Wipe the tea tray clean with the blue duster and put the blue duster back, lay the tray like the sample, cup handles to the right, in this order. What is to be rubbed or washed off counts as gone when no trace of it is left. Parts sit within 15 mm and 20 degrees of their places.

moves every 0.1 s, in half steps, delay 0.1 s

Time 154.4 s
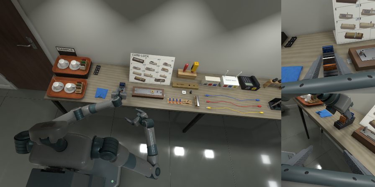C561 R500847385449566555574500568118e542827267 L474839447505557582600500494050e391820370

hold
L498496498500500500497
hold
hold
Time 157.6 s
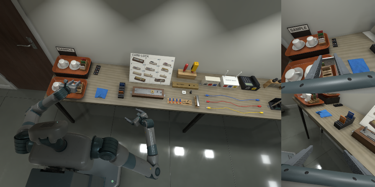C561 R500847385449566555574500568118e542827267 L377811442510558581599500488045e303820367

L467608492502486500500
L479600493502488500500
L487580494
L495550495
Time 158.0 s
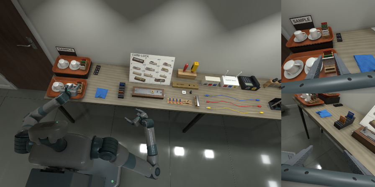C561 R499847385449566555574500568118e542827267 L372826441505557582600500494045e300828356

hold
hold
hold
hold
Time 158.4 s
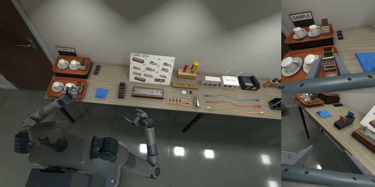C561 R499847385449566555574500568118e542827267 L372830441504557582600500495045e300829355

L498508498506500501500
L498518498512500502500
L496528497
L498532498
L498532498
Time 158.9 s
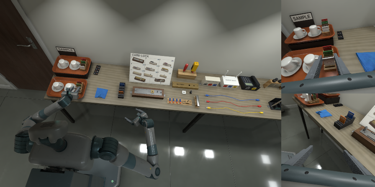C561 R499847385449566555574500568118e542827267 L372833441504553584600501495045e299831351

L498534498502500500500
L498532498
L498526498
L498518498
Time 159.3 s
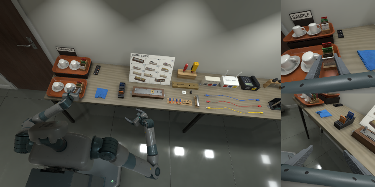C561 R499847385449566555574500568118e542827267 L372838441504552585600501495045e298832348

L498510498
hold
hold
hold
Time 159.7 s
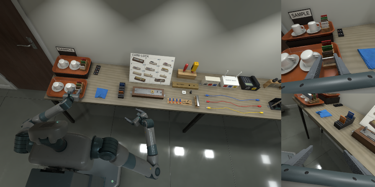C561 R499847385449566555574500568118e542827267 L372840441504552585600501495045e298833347

L498498498500500500540
L498498498500500500540
L498498498500500500540
L498498500500500500519
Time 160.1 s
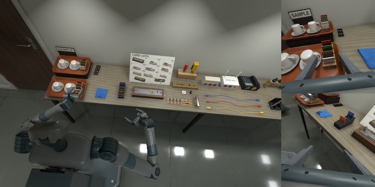C561 R499847385449566555574500568118e542827267 L372840441504552585600501495090e298833347

hold
hold
R496496499 L498494498
R485482504 L499480490
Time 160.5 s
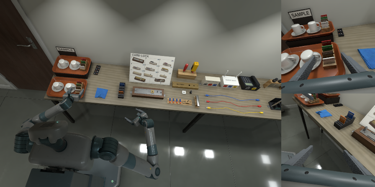C561 R499847385449566555574500568118e542827267 L372840441504553585600501495100e298833347

R470462512500498500500 L498462482500502498500
R453438520500496500500 L497450479498506500500e487486510
R436418528500492500500 L492446481498512500500e474474513
R428404529500484502500 L484442486494520501500e454458514
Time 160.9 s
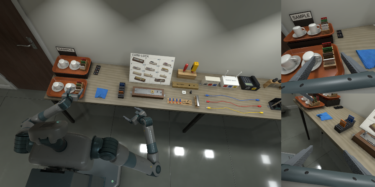C561 R494839388448566554572500569118e544826274 L372833438506553585600501492100e297831349

R426400529502478502500 L471434490494526501500
R437410522502476502500 L450420495490534501500
R448424513502476500500 L431412491490540503500
R461440507500480500500 L417408483488542502500
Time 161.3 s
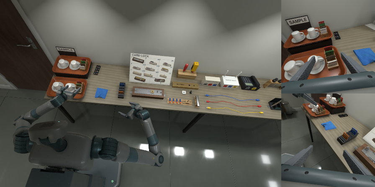C561 R483825392442565548564500577118e550822290 L366823438519557580597501476100e283818350

R471454504500484500500 L415416475488542502500
R484470502 L427430470490534501500
L445448475494526499500
L468468482496516499500
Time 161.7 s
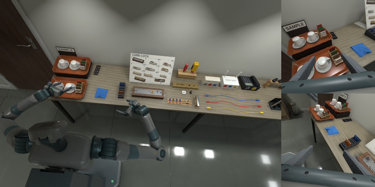C561 R480820393439566544559500581118e552819297 L354811434533561572591501458100e263798344

hold
hold
hold
R498498498
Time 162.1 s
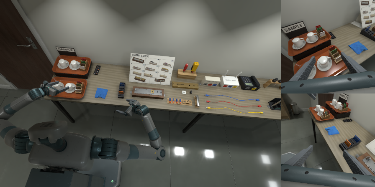C561 R480820393439565544558500581118e552819297 L352810433536562570589500455100e260794342

hold
hold
hold
hold
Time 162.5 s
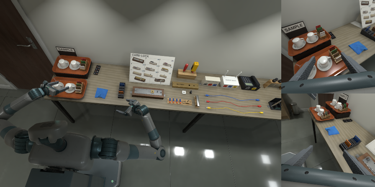C561 R480820393439565544558500581118e552819297 L352810433535562570589500455100e260794341

hold
hold
hold
hold
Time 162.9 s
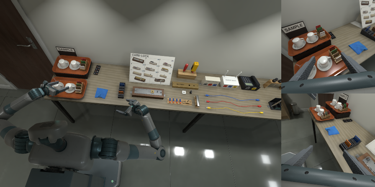C561 R480820393439565544558500581118e552819297 L352810433535562570589500455100e260794341

done
